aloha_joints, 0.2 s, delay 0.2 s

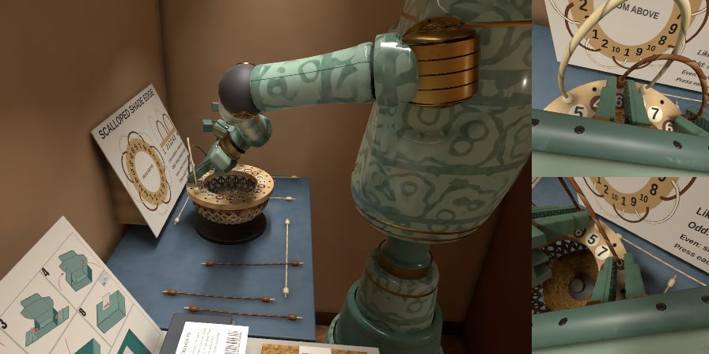R joints 47 32 -62 81 83 -47 -12, 551 -87 151, 39 61 -69, 84 -54 0, 12. L joints 81 -2 -122 76 59 -85 144, 552 10 154, 73 17 -67, 23 -97 0, 12. Torso joints 449. Base. Camera 92 882 651, 26 -85 -46, -95 -30 3
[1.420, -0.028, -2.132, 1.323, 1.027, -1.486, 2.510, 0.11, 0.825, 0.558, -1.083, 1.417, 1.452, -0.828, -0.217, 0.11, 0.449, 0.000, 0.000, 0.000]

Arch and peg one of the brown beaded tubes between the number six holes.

[1.421, -0.020, -2.122, 1.316, 1.046, -1.454, 2.474, 0.00, 0.831, 0.557, -1.087, 1.416, 1.458, -0.841, -0.209, 0.00, 0.449, 0.000, 0.000, 0.000]
